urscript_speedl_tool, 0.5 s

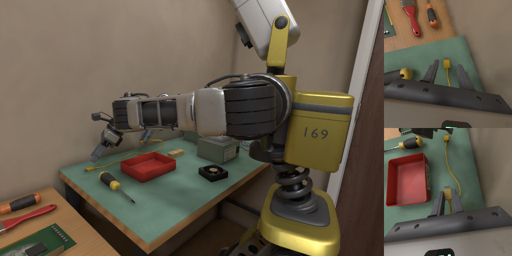R -202 286 920, -37 79 -49, -80 0 60, 17. L -351 310 754, -55 80 -22, -37 0 93, 44. Base. Camera 1184, 1 23 97, 100 -5 0

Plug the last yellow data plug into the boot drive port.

speedl(in_tool([0.000, 0.000, 0.000, 0.00, 0.00, 0.00]), a=5) # right
rq_move(253) # right
speedl(in_tool([-0.022, 0.001, 0.067, 0.02, 0.00, -0.03]), a=5) # left
rq_move(153) # left
set_base([0.000, 0.000, 0.000])
